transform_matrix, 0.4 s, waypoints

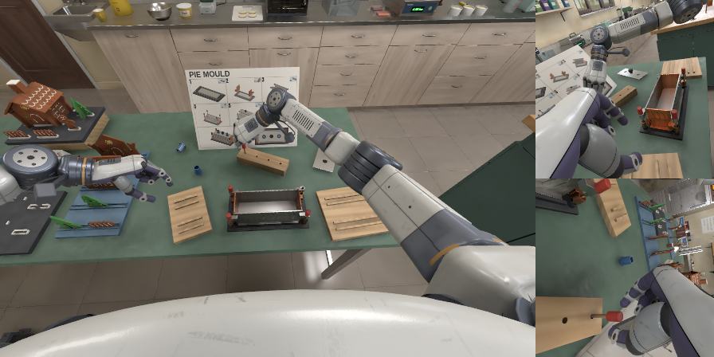R 671 58 97, 41 24 -88, -51 86 0, 18, tips 15 23 125, 15 69 126, 6 43 74, -10 40 66, -22 39 59. L 413 261 198, -13 -45 -88, -60 74 -29, 26, tips 15 -18 124, 15 -75 126, 7 -44 74, -10 -40 66, -22 -39 59. Base. Head -3 55. Camera 122 -4 646, 57 -3 -82, -5 -100 0
right matrix: -0.758 -0.505 0.412 0.671 -0.444 0.863 0.242 0.058 -0.478 0.000 -0.878 0.097; gripper: 0.018; thumb: 0.015 0.023 0.125; index: 0.015 0.069 0.126; middle: 0.006 0.043 0.074; ring: -0.010 0.040 0.066; little: -0.022 0.039 0.059
left matrix: -0.785 -0.604 -0.133 0.413 -0.494 0.742 -0.453 0.261 0.373 -0.290 -0.881 0.198; gripper: 0.026; thumb: 0.015 -0.018 0.124; index: 0.015 -0.075 0.126; middle: 0.007 -0.044 0.074; ring: -0.010 -0.040 0.066; little: -0.022 -0.039 0.059
base: 0.000 0.000 0.000
head: -0.051 0.961

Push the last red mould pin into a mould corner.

right matrix: -0.758 -0.505 0.413 0.671 -0.444 0.863 0.241 0.058 -0.478 0.000 -0.878 0.088; gripper: 0.004; thumb: 0.015 0.033 0.125; index: 0.016 0.059 0.126; middle: 0.006 0.044 0.073; ring: -0.010 0.040 0.065; little: -0.021 0.039 0.059
left gripper: 0.027; thumb: 0.015 -0.018 0.125; index: 0.015 -0.076 0.125; ring: -0.010 -0.040 0.065; little: -0.022 -0.039 0.060
head: -0.052 0.961
